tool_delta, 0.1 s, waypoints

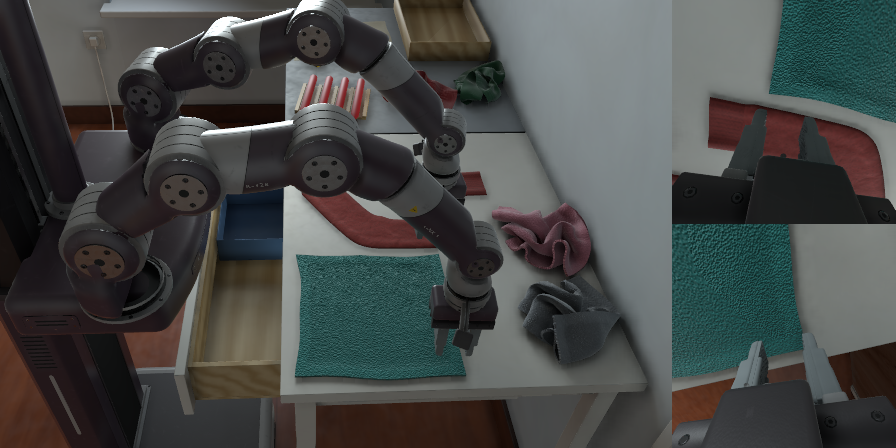R 211 827 616, 1 100 2, 100 -1 -2, 37. L 201 814 880, 1 100 0, -100 1 -10, 35. Base. Camera 1015, 1 67 74, 100 -2 0

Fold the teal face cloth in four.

R499501505501500496500 L518500506501501497500 B500500500
